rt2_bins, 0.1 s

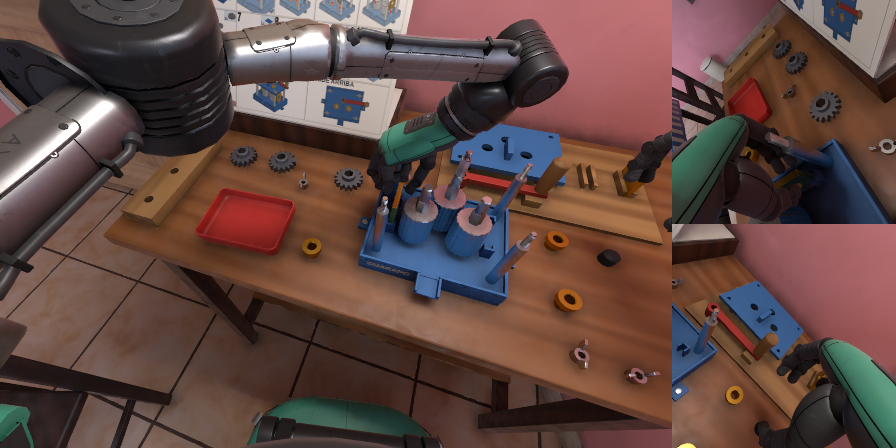R 414 -342 992, 1 1 -100, 100 4 1, 59, tips 15 10 125, 24 84 126, 6 84 126, -10 41 66, -22 39 60. L 478 -51 913, -9 -4 -100, -19 -98 5, 18, tips 15 -30 125, 24 -63 125, 6 -63 126, -10 -41 61, -22 -40 55. Base. Head 6 46. Camera 141 9 1265, 58 8 -81, 11 -99 -2

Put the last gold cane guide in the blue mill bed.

0 132 125 126 128 128 117 145 128 132 128 128 124 128 128 124 128 128 128 128 128 128 128 128 129 136 128 128 126 208 128 128 128 128 128 128 128 128 128 128 128 128 128 128 128 128 128 128 128 128
